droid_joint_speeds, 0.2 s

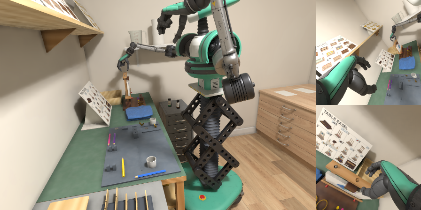R joints 34 80 -13 72 86 -68 -14, 487 -604 1085, 1 3 -100, 100 -3 1, 41, tips 15 19 124, 24 74 125, 6 75 126, -10 41 65, -21 39 59. L joints 30 59 41 120 117 -98 -8, 300 303 1326, 30 -40 -87, -51 71 -50, 57, tips 15 -11 124, 23 -83 126, 6 -82 126, -10 -40 66, -21 -39 59. Torso joints 317. Base. Camera 488 1039 1315, -16 -93 -34, -98 19 -8

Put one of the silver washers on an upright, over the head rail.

[0.02, 0.00, 0.00, 0.00, -0.01, -0.02, 0.00, 0.57, 0.000, 0.000, 0.000, 0.000, 0.000, 0.000, 0.000, 0.000, 0.000, 0.000, -0.002, 0.007, 0.000, 0.000, 0.000, 0.00, 0.00, 0.00, 0.00, 0.00, 0.00, 0.00, 0.41, 0.000, 0.000, 0.000, 0.000, 0.000, 0.000, 0.000, 0.000, 0.000, 0.000, 0.000, 0.000, 0.000, 0.000, 0.000, 0.000, 0.000, 0.000, 0.00]
